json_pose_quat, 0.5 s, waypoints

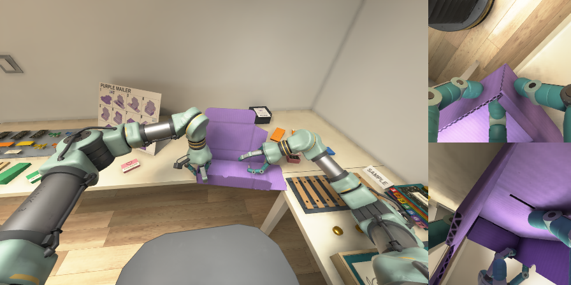R 517 -202 46, 23 78 -58, -96 28 -1, 73, tips 0 -45 147, 38 22 146, -39 22 147. L 469 -5 40, -9 -5 -100, 37 93 -8, 24, tips 0 26 142, 20 -17 142, 7 2 128. Base. Head -7 40. Camera 107 -10 515, 76 -9 -65, -12 -99 0
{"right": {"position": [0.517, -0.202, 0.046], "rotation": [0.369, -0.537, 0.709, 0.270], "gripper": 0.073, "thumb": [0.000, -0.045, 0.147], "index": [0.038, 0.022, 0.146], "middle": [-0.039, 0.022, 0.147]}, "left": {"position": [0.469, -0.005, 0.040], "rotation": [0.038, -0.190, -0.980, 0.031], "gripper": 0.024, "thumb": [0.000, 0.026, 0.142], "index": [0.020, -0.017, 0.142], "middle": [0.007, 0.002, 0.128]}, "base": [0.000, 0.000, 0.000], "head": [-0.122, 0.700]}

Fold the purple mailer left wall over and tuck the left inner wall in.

{"right": {"position": [0.515, -0.202, 0.035], "rotation": [0.365, -0.541, 0.708, 0.270], "gripper": 0.099, "thumb": [0.000, -0.041, 0.146], "index": [0.080, 0.036, 0.139], "middle": [-0.040, 0.023, 0.147]}, "left": {"position": [0.468, 0.000, 0.026], "rotation": [0.104, -0.241, -0.965, 0.002], "gripper": 0.000, "thumb": [0.000, 0.000, 0.130], "index": [-0.009, 0.012, 0.119], "middle": [0.007, 0.005, 0.132]}}
